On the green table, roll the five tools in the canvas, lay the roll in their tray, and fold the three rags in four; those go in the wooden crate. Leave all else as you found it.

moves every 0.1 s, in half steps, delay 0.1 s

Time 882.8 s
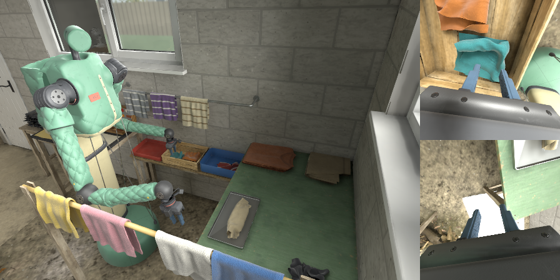C532 R445767473522597491590476463040e316747511 L398828720504599513456513411040e275739721

L505468504522516494500
L506470502520522500500
L504474500520526504500
L504476500519528506500
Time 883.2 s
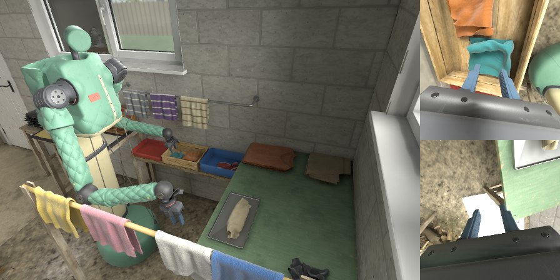C532 R445767472522597491590476463040e316747511 L400821720509596528443528423040e275736727

L503476497517528505500
L502476494517526505500
L503476493517526505500
L506478492517528505500
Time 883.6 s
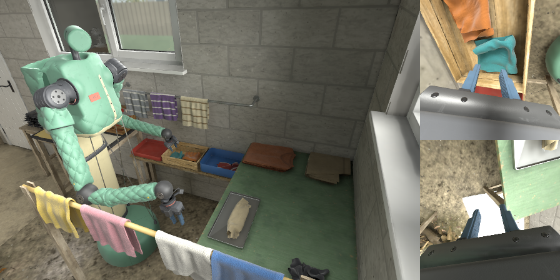C532 R445767473522597491590476463040e316747511 L400817720512592537430534437040e276734732

L504478491517528505500
L505480489519528506500
L506480487519528506500
L506482487517528505500
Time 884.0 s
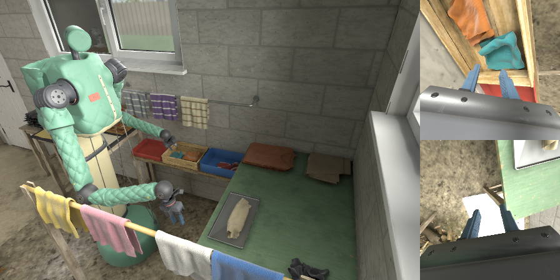C532 R445767473522597491590476463040e316747511 L402812717517586547416538461040e282731742

L502488490514520504500
L500494496
L499496497502502501500
hold
